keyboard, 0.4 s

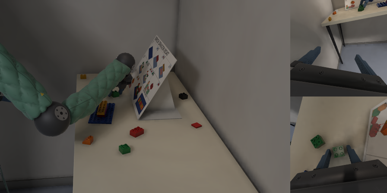R -125 673 1587, -25 88 41, 85 0 52, 50. L -623 700 1631, 84 37 40, 22 43 -87, 110. Base. Camera 1471, 1 40 92, 100 -3 0

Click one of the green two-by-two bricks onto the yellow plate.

R> x37
